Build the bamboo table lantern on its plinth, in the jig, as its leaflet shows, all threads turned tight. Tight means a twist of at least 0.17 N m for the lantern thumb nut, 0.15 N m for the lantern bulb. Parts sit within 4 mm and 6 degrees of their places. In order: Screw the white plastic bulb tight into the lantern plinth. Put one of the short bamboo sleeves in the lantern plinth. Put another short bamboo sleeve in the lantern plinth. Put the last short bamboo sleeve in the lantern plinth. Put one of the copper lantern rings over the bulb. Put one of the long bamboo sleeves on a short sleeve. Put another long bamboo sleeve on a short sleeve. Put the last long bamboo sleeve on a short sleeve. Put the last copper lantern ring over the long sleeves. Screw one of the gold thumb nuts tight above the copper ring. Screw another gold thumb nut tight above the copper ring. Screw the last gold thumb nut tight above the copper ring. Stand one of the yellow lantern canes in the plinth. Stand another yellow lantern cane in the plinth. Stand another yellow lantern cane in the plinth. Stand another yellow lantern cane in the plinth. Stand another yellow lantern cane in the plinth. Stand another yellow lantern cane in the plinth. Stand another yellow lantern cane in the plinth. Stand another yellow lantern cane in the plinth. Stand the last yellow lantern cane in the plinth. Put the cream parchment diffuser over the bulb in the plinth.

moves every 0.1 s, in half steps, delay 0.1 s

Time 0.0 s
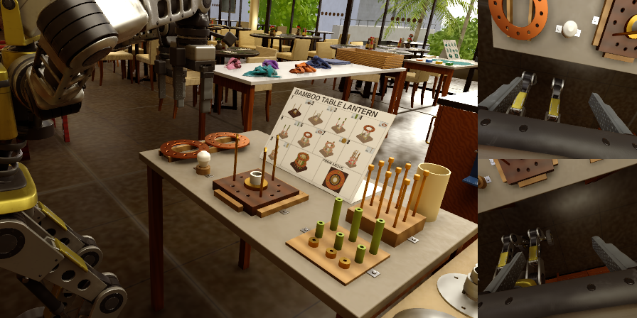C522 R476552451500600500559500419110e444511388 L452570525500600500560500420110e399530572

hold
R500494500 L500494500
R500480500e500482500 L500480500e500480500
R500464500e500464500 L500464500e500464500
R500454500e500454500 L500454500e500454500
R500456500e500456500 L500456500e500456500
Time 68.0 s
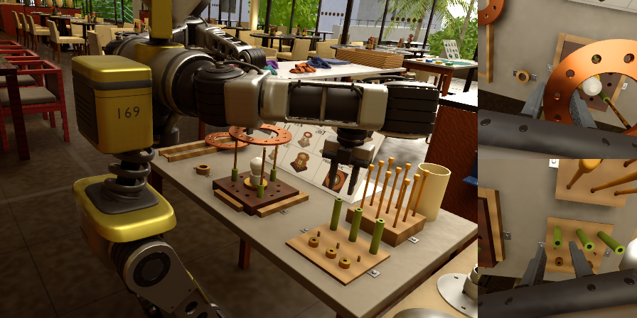C522 R571603459500600500586500448038e565532389 L509587520498598518561516423040e462520563

L500516500
L500520498
L500522498
L500520500
L500518500
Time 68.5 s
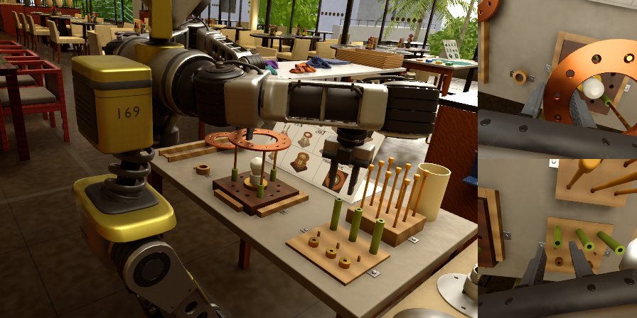C522 R571603459500600500586500448038e565532389 L509593520498598518562515423040e463524563

hold
hold
hold
L500524500
R500502500 L502550500
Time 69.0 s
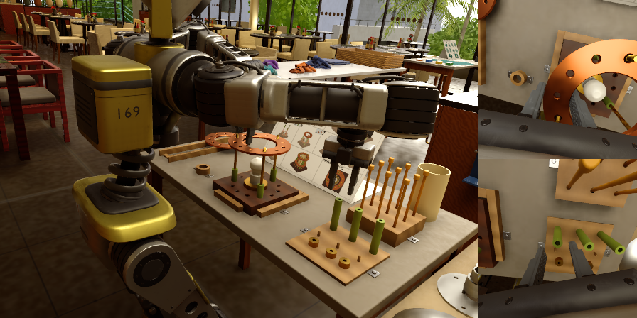C522 R571603459500600500586500448038e565532389 L509595520498598518562515423040e464525563

R502520500 L500566500
R502538500 L500568498
R502546500 L500566498
R500544500 L500562500
R500536500 L500548500
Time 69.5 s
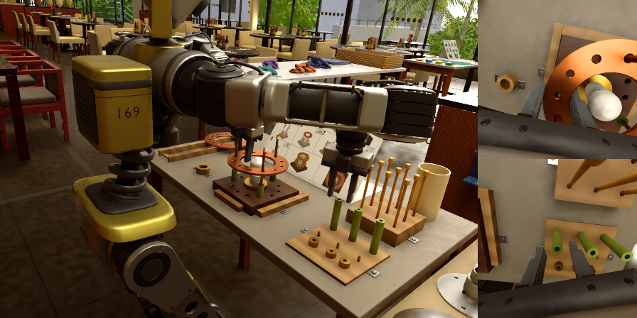C522 R571611459500600500586500448038e566535391 L509613520498598518561516423040e467536562

R500524500 L500532498
R500512500 L500516500
hold
hold
hold
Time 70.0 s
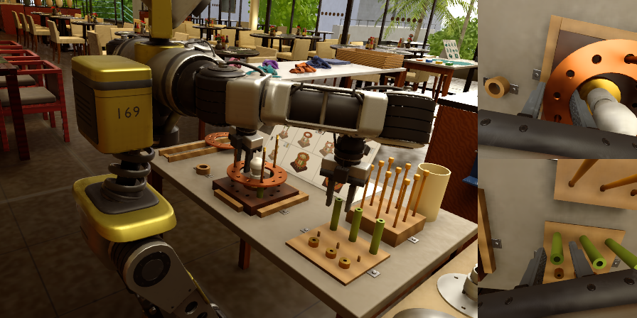C522 R571616459500600500586500448038e566537392 L509618520497599517562515423040e467538562

R500500500500500500462 L500502500502500496511
hold
hold
L498502500502500498500
R500486500 L498498500498500498500
R500462500 L498490498490500497500
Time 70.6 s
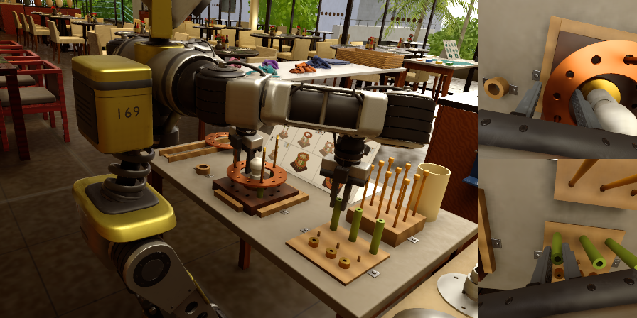C522 R571615459500600500586500448017e566536391 L509619520497599517562515423051e467538562

R495438506 L500478500482500496500
R490426515e500468504 L500466502476498496500
R481424532e504464521 L500456502478498498500
R469422551e508464541 L498446504488500499500
R459424562e509464553 L491446525496490500500
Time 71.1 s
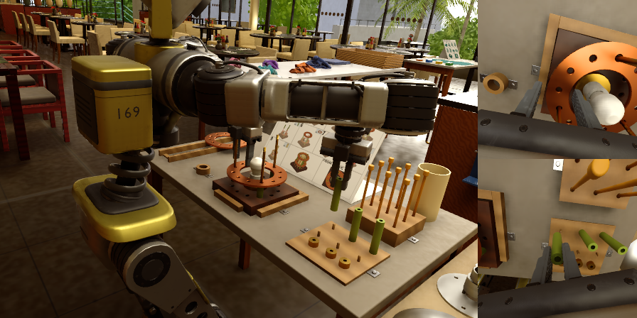C522 R568598464500600500586500448017e567528395 L509610521500600500563501422051e457535567

R457428568 L480454558500474500500
R454432574 L469468585500456500500
R454436576 L463482601500442500500e413490523
R452438575 L461494606500434502504e414494517
R452440577 L460500608500432500500e416500511
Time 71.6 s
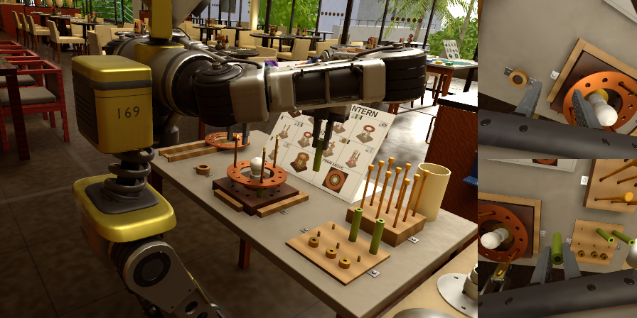C522 R556579483500600500586500448017e567519414 L502601540500600500586500449051e437531573

R452444577 L460506608500432500507e425506506
R449444579 L462510609502432500500
R449450581 L463514607502434502503
R449454583 L461516606500434502500
R452466577e460474576 L461520606500434500500
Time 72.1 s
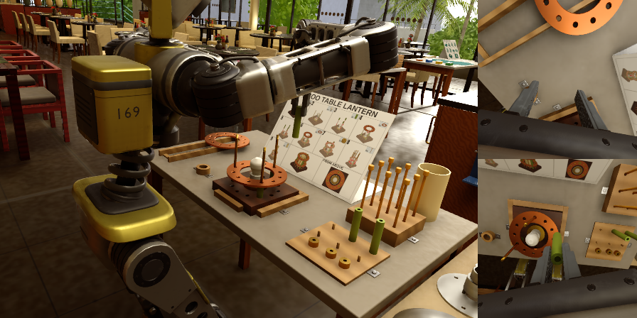C522 R543564505500600500586500448017e560512437 L492604569500600500600500510061e420533574

R457484566e463484565 L463524607502434500500
R471504545 L464532599502438500500
R488526521502500500500 L468542591502448500500
R497526506 L477546568502466500500
R500514500 L488546535
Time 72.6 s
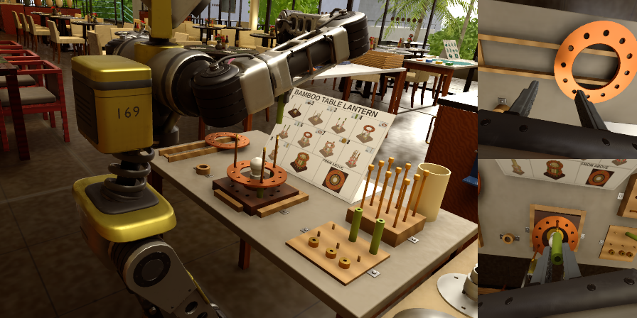C522 R534564517500600500586500448017e555511448 L482612595500600500580500561061e417537573

L497536510500496500500
L500518502500500500500
hold
hold
hold
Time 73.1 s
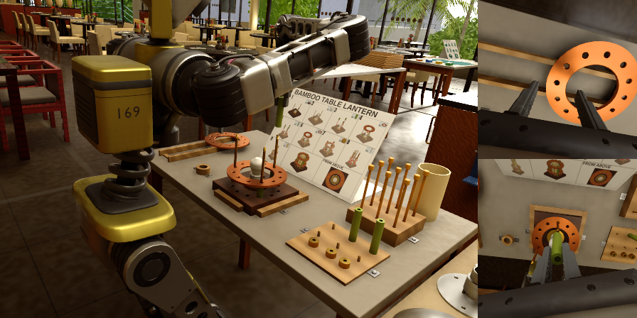C522 R534565517500600501586500448017e555511447 L481618598500600500577500563061e418539574

R502518500
R502536498498500498500
R500540498
R498534500
R500538500
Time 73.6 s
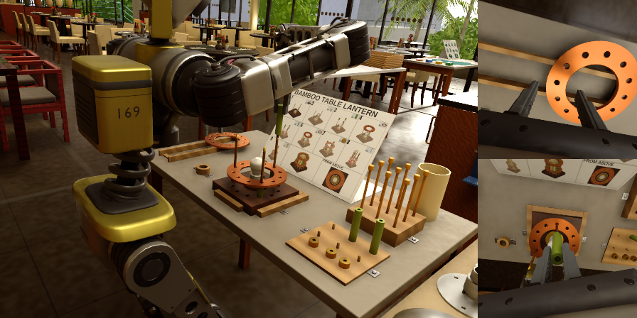C522 R534573517501600500586499448017e556515448 L481618598500600500578500563061e418539574

R502548500
R500564500
R500578500
R500580500
R500572500
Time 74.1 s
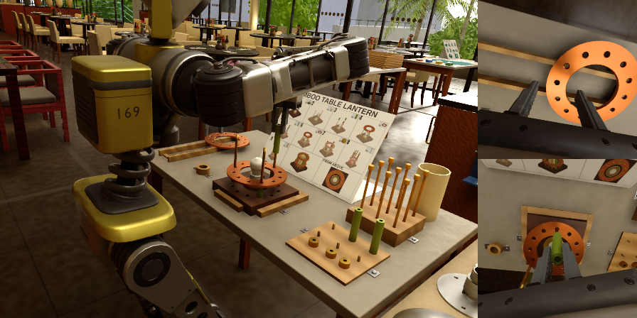C522 R535590517501600499586499448017e557524450 L481618598500600500578500563061e418539574

R498554500
R500536500e500512504
R500516500
hold
hold
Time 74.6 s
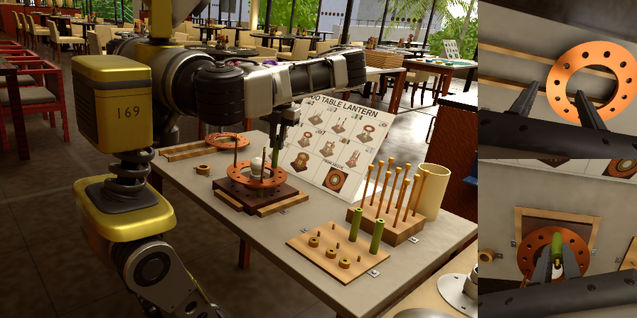C522 R535598517501600500586499448017e557527451 L481618598500600500578500563061e418539574

R500500500500500502515
hold
R500502498500500500500
hold
R500486500
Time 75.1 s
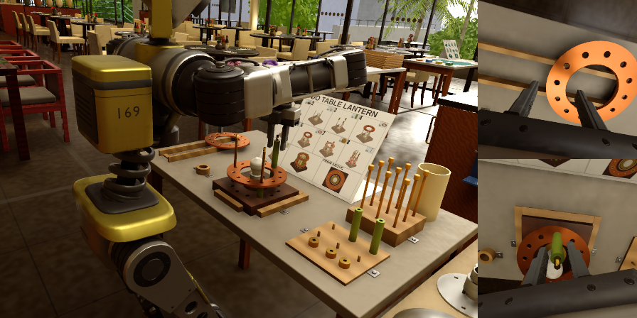C522 R534599516500600500586500448032e558527450 L481618598500600500578500563061e418539574

R502462502
R502444500
R500438498
R508444485
R524454464
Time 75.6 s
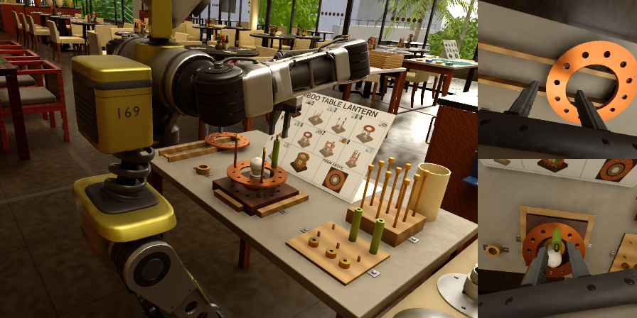C522 R535585515501600500586499448032e558521448 L481618598500600500578500563061e418539574

R540470442
R550484423
R557496414e530494409
R558504412e524496406
R558510412500500500503
